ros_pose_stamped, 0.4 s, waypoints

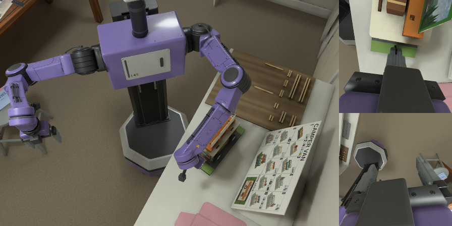R 328 -461 231, 0 0 -100, 0 -100 0, 94. L 488 128 82, -26 36 -90, 80 59 0, 3. Base. Camera 918 -74 1298, -48 10 -87, 24 97 -3
right_pose: {position: {x: 0.3276, y: -0.4612, z: 0.2308}, orientation: {x: -1.000, y: -0.001, z: -0.001, w: 0.001}}
right_gripper: {position: 0.0940}
left_pose: {position: {x: 0.4879, y: 0.1282, z: 0.0821}, orientation: {x: -0.438, y: -0.870, z: -0.104, w: 0.201}}
left_gripper: {position: 0.0030}
base: {forward: 0.0000, left: 0.0000, turn_left: 0.000}

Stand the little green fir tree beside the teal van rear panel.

right_pose: {position: {x: 0.3297, y: -0.4599, z: 0.2310}, orientation: {x: -1.000, y: -0.001, z: 0.000, w: 0.001}}
left_pose: {position: {x: 0.4908, y: 0.1307, z: 0.0790}, orientation: {x: -0.440, y: -0.860, z: -0.090, w: 0.243}}
left_gripper: {position: 0.0003}
base: {forward: -0.0001, left: 0.0000, turn_left: 0.000}
